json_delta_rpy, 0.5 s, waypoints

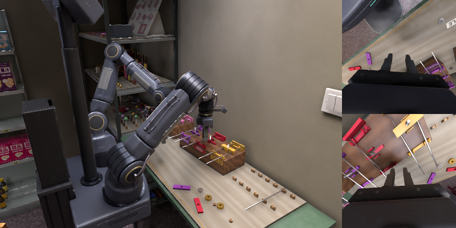R 525 -41 966, 1 0 -100, -43 -91 0, 23. L 343 47 969, 0 0 -100, 62 78 0, 36. Base. Camera -138 -882 1522, 45 81 -37, 87 -50 -2

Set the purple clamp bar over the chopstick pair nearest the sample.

{"right": {"position": {"x": 31.0, "y": -113.3, "z": -15.5}, "rotation": {"roll": 0.1, "pitch": 0.2, "yaw": -49.4}}, "left": {"position": {"x": -1.3, "y": -143.9, "z": -53.0}, "rotation": {"roll": 0.1, "pitch": 0.1, "yaw": -0.5}}}
